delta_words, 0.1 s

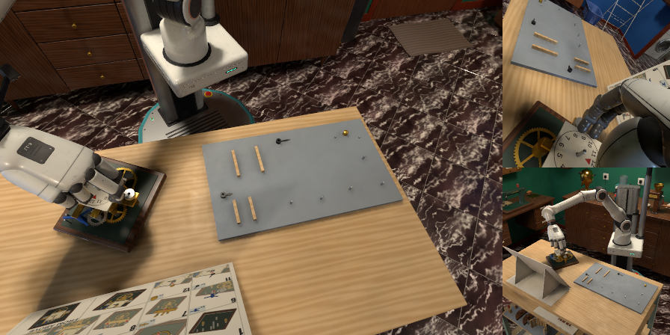R -312 555 256, 0 100 1, 96 0 -27, 60, tips 21 27 176, 34 106 178, 9 110 178, -14 61 80, -31 60 72. Base. Camera 661, 4 87 49, 100 -5 0

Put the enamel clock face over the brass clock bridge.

R down 5 near 1 close 15t501509499i500499500m500496499r500500500l501499500
